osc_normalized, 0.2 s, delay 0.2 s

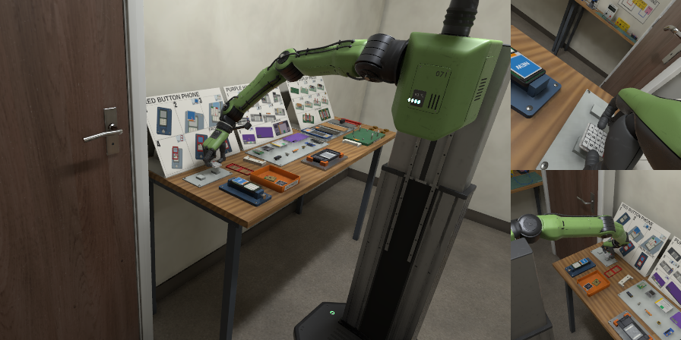R 212 -658 34, 0 0 -100, 100 9 0, 21, tips 17 21 107, 17 70 108, 6 43 64, -10 41 57. Base. Camera 1046 276 584, -69 -60 -40, -68 72 10

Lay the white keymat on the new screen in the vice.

[0.000, 0.000, 0.130, 0.000, 0.000, 0.000, 0.88, 0.000, 0.000, 0.000, 0.000, 0.000, 0.000, 0.000, 0.000, 0.000, 0.000, 0.000, 0.000, 0.000, 0.000, 0.000]
